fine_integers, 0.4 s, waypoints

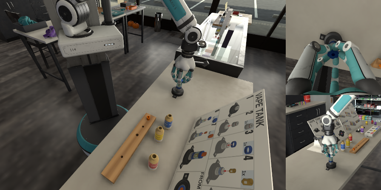R 422 457 975, 0 0 -100, 2 -100 0, 23, tips 0 -19 146, 14 -13 145, 15 13 146, -5 19 145, -20 1 146. Camera 904 21 1434, -67 29 -69, 38 92 1
42222,45693,97460,31385,312,-47,2328,0,-1942,14559,1424,-1252,14511,1472,1270,14558,-501,1942,14531,-2016,80,14600

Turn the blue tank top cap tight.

42178,45702,97446,31231,-3632,-46,852,0,-700,13900,438,921,13510,-535,466,13453,-840,-409,13528,389,-1185,13399
